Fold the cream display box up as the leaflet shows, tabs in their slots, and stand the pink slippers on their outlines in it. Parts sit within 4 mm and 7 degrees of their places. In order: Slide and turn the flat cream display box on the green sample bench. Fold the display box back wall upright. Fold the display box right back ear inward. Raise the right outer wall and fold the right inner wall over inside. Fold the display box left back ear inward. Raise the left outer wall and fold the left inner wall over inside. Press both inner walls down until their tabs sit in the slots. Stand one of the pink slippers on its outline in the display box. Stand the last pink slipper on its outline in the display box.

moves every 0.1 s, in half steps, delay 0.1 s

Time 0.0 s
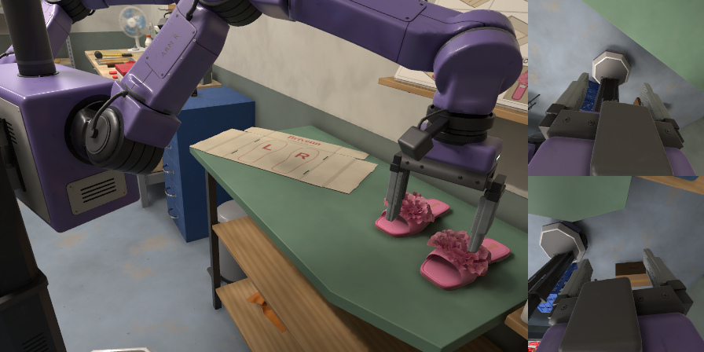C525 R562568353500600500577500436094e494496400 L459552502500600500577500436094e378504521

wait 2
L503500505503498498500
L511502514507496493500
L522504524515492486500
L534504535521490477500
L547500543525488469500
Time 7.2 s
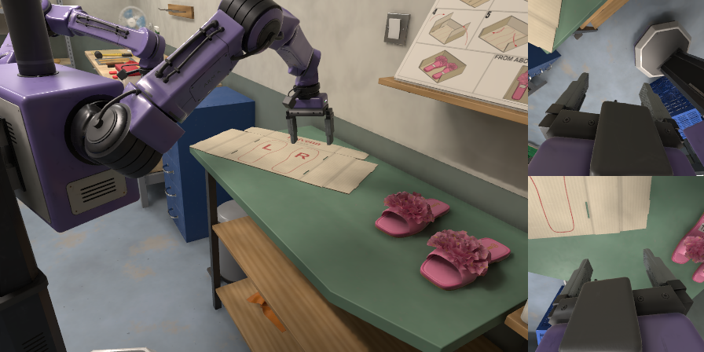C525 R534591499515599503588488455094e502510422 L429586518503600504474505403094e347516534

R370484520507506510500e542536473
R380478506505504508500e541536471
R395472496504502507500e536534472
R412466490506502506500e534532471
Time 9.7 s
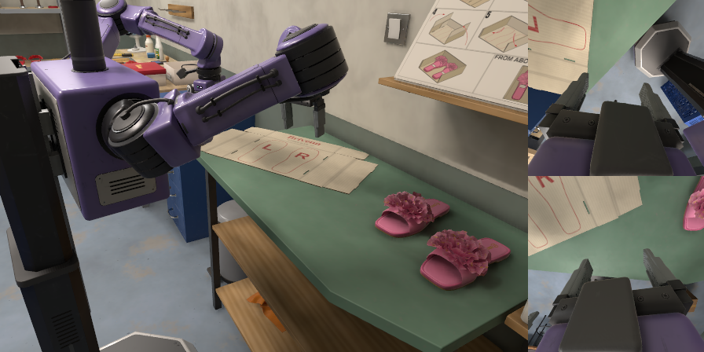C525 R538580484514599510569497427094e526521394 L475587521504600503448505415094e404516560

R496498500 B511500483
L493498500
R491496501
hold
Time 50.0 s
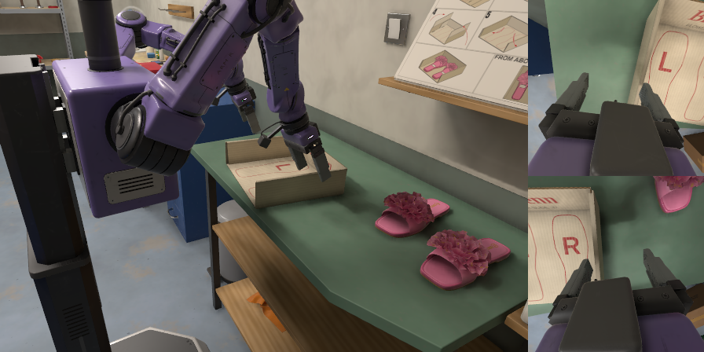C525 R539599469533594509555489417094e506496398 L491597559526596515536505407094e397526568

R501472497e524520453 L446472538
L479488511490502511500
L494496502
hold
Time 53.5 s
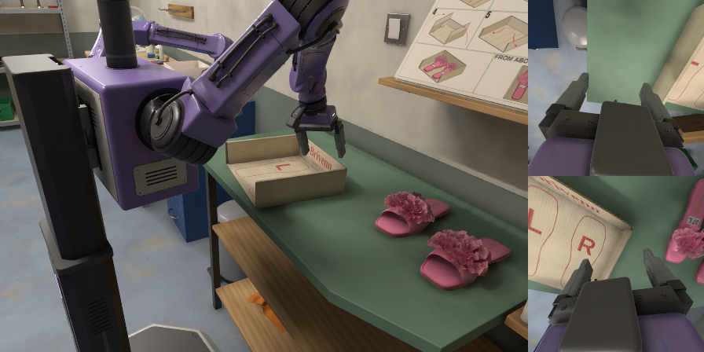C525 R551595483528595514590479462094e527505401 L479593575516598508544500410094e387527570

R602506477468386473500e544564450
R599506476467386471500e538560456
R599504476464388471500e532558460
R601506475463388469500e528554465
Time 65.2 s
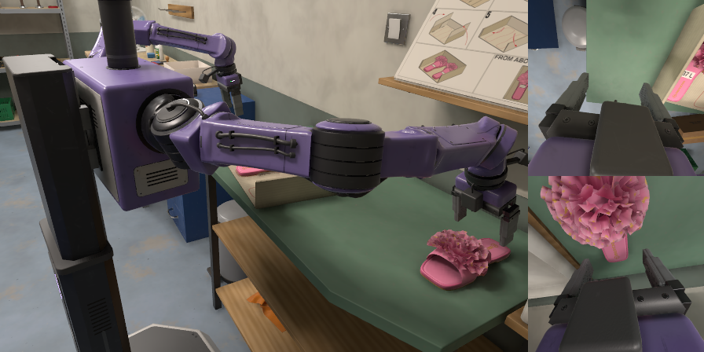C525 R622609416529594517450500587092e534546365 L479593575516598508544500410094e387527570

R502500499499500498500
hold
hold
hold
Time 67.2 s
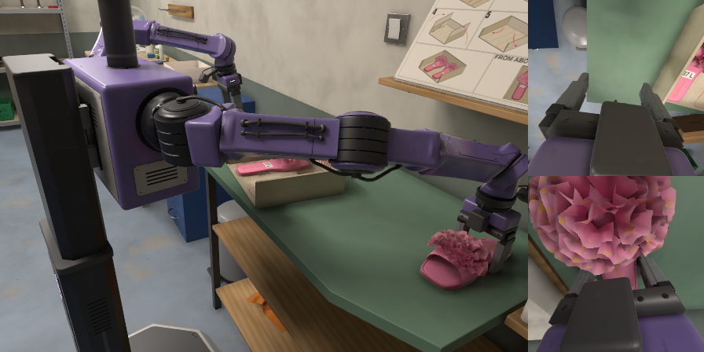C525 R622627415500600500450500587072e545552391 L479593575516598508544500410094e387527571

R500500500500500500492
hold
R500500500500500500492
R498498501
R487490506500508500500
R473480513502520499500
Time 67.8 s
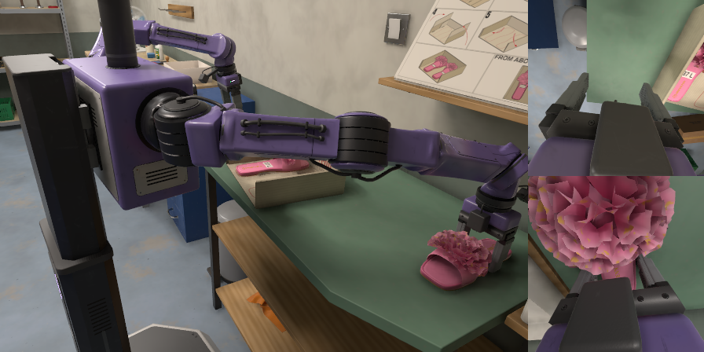C525 R622627415500600500451500587072e545552391 L479593575516598508544500410094e387527571

R444470524502542499500
R417466537502562499500
R392458553500582500500
R376454566501596502500
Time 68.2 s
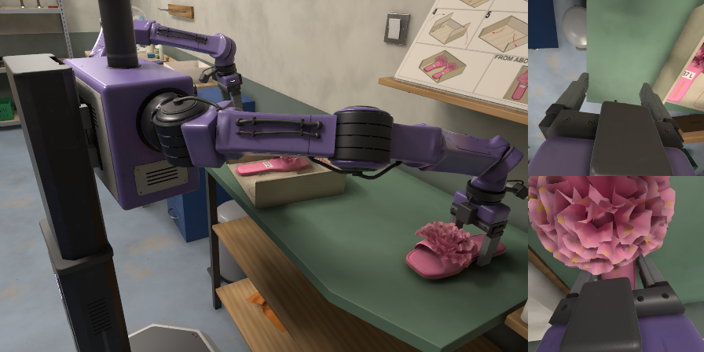C525 R614623419501600500471500596072e541545380 L479593575515599508544500410094e387527571

R370446575499606503500
R370440579500610504500e474464460
R372434583500612504500e479464475
R375430583500612504500
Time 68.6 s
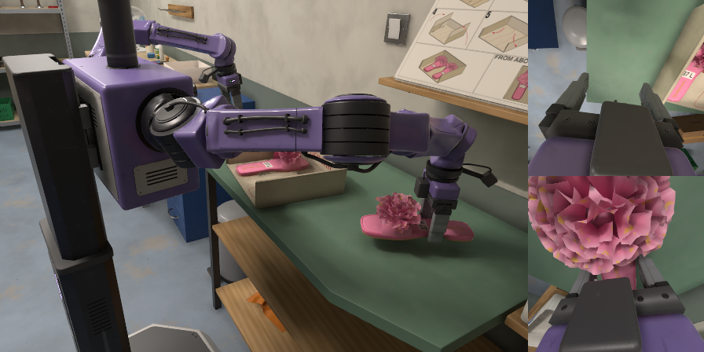C525 R595614430501600500526499597072e536539372 L479593575515599508544500410094e387527571

R376432585499612503500
R377438587499612503500
R377448589499612503500
R378458591499614503500e494432542
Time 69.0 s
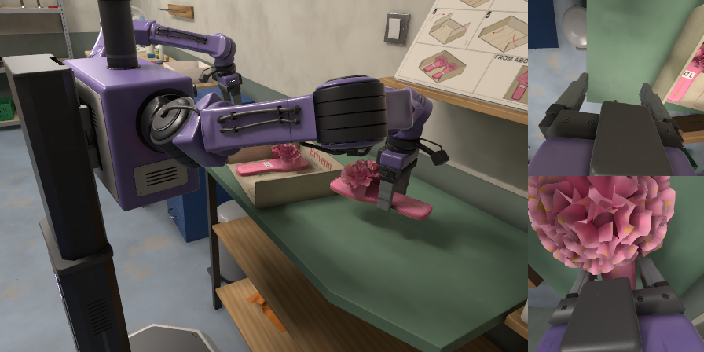C525 R577604444501600500576499565072e534530374 L479593575515598508544500410094e387527570

R379470593501614502500
R377482594501614502500
R378492595501612502500
R377496597501612502500e479418600
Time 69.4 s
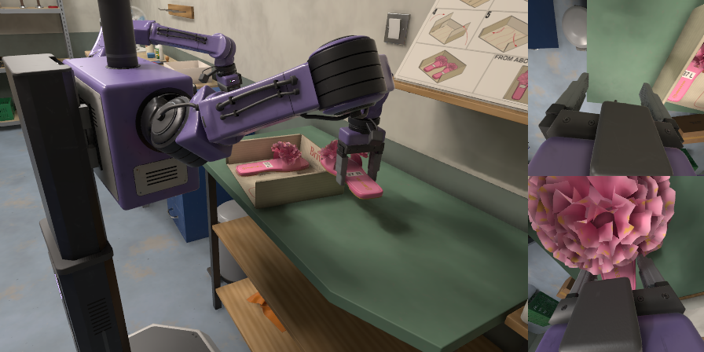C525 R561600456501600500598499518072e534522380 L479593575515598508544500410094e387527571

R377500597501612502500e470420612
R377502597500612500500e461424620
R377504597500612500500e449428628
R378504598500612500500
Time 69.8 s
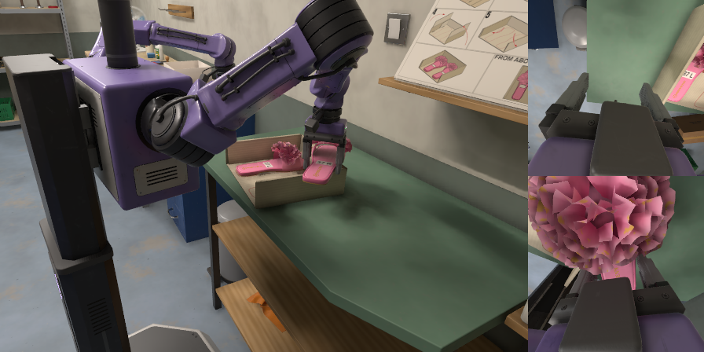C525 R540600473500600499588499453072e528506402 L479593575515598508544500410094e387527571

R378504598503612501500
R383504595503608501500
R413504571503580501500
hold
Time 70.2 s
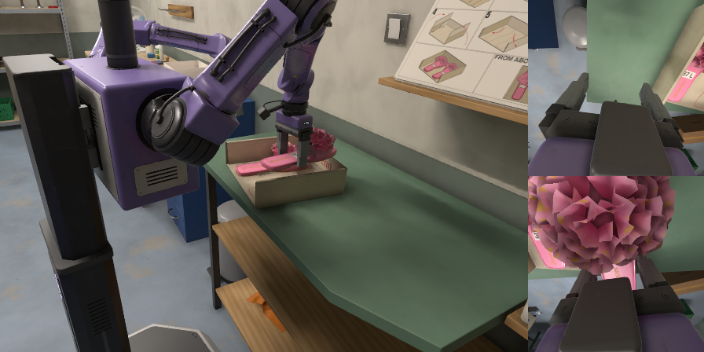C525 R521601488500600499547499412072e516497421 L479593575515598508544500410094e387527571

hold
hold
hold
hold
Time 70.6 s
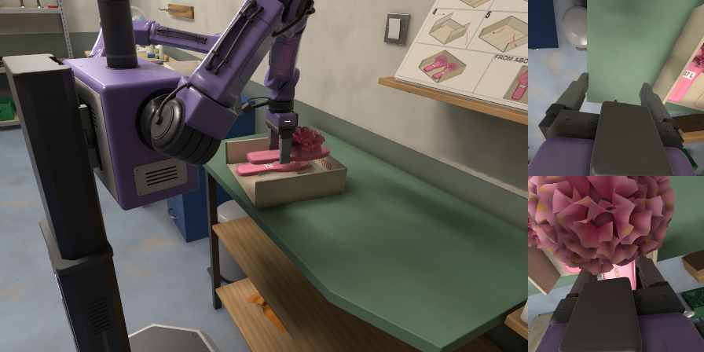C525 R517601491500600500535500406072e514496424 L479593575516598508544500410094e387527571

hold
R498498501
R498498501
hold
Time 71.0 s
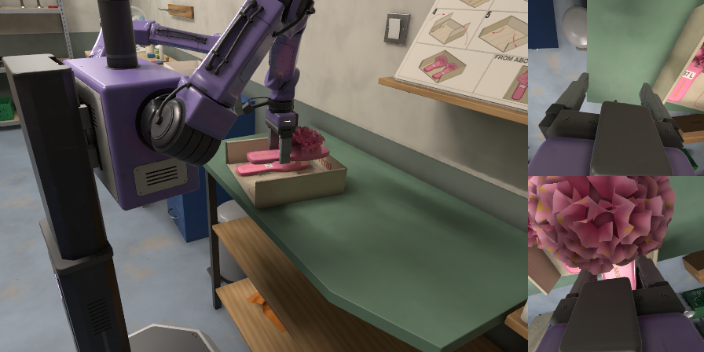C525 R517601491500600500535500406072e514496424 L479593575516598508544500410094e387527570

hold
R501498502
hold
hold
hold
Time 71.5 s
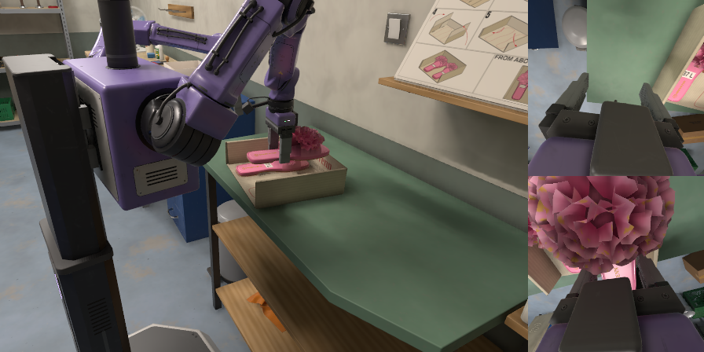C525 R517601492500600500535500406072e514496424 L479593575516598508544500410094e387527571

R502540499e512516518
R504578500e521530539
R506606498e525542553
R507606500500498500500e521544555
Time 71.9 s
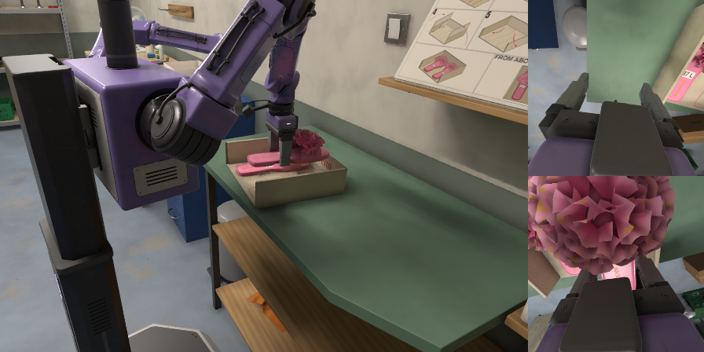C525 R517605492500600500535500406072e515498426 L479593575516598508544500410094e387527571

R504590500e516538547
R502572499
R500554500
R500540500
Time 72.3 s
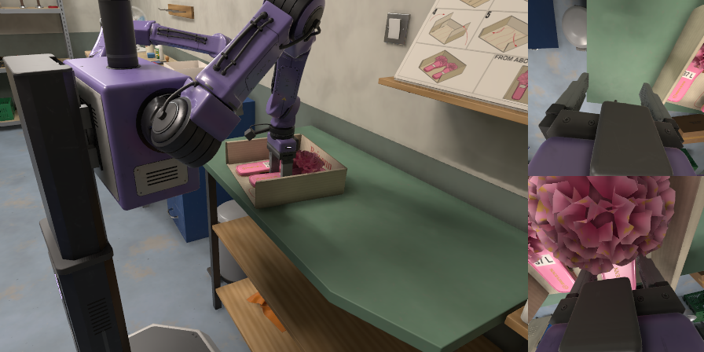C525 R518622492499600499536500407072e519506435 L479593575516598508544500410094e387527571

R500524500
R500512500500500500520
hold
R502502499500500500500
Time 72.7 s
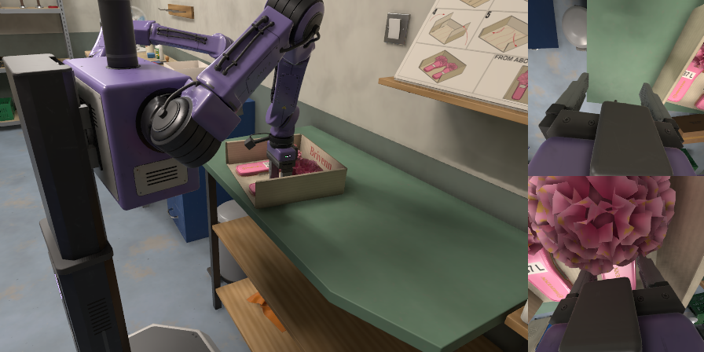C525 R518626492500600500536500407091e519507437 L479593575516598508544500410094e387527571

hold
R500492500
R498454501
R495408503499500503500
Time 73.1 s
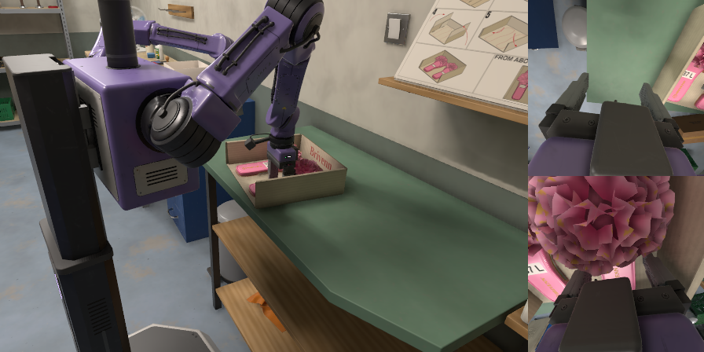C525 R518625492500600499536500407092e519506436 L479593575516598508544500410094e387527571

R488370503498500508500e494456428
R477350501494500516500e498460420
R466346488489502526500e507472419
R461354480487502535500
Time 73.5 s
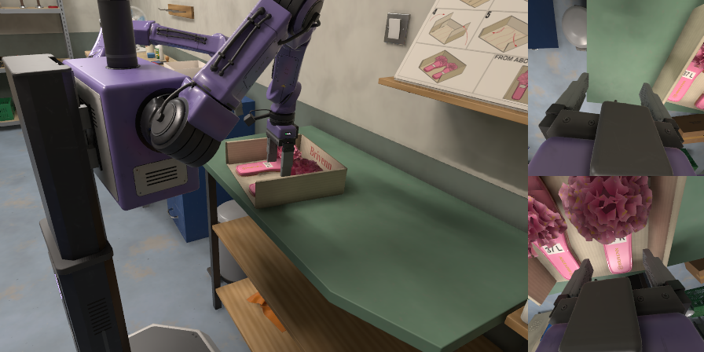C525 R516604492494600498535500406092e518500425 L479593575516598508544500410094e387527571

R468392480488502529500
hold
R491474494497500509500
hold
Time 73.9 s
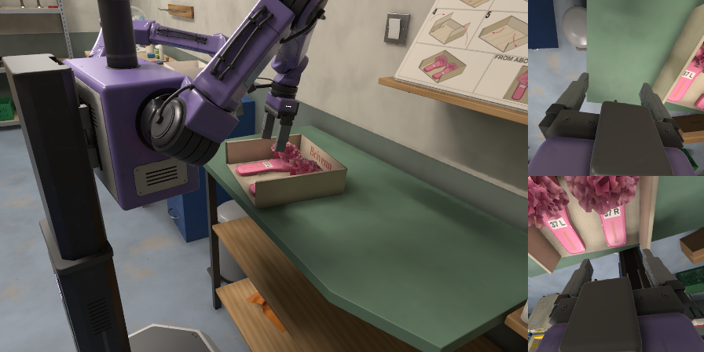C525 R512590489481598493534500406092e519498419 L479593575516598508544500410094e387527571

hold
hold
hold
hold
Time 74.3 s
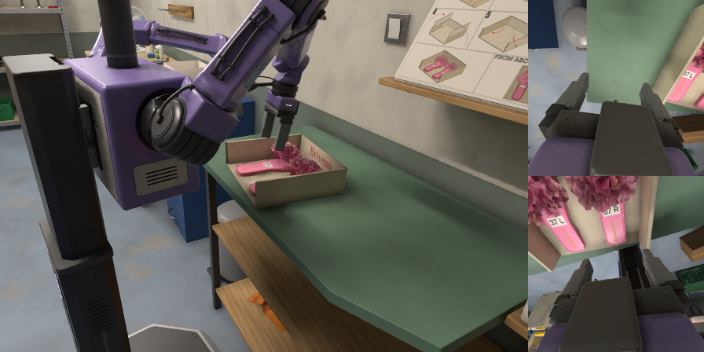C525 R512590489480598493534500406092e519498418 L479593575516598508544500410094e387527571

hold
hold
hold
hold
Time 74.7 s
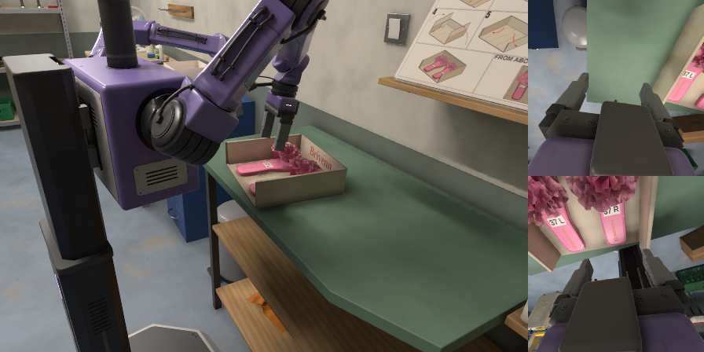C525 R512590489480598493534500406092e519498418 L479593575516598508544500410094e387527571

hold
hold
hold
hold
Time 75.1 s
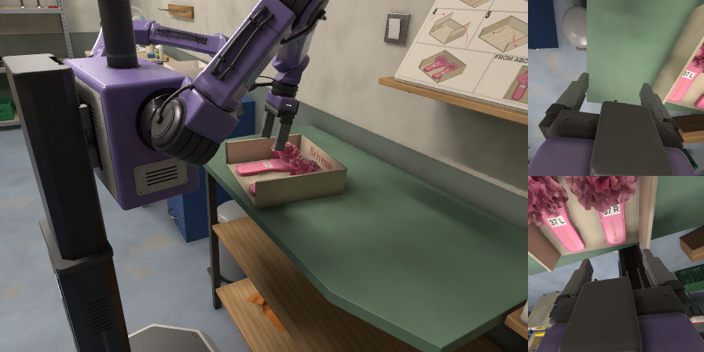C525 R512590489480598493534500406092e519498418 L479593575516598508544500410094e387527571

done
